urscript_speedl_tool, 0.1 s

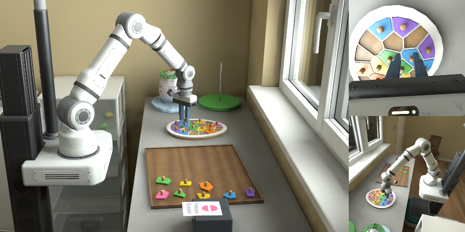R 50 748 1958, 0 100 0, -73 0 68, 25. Camera 809, 0 35 94, 100 0 0

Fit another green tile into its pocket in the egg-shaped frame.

speedl(in_tool([0.198, -0.155, -0.035, 0.00, 0.00, 0.58]), a=5)
rq_move(198)
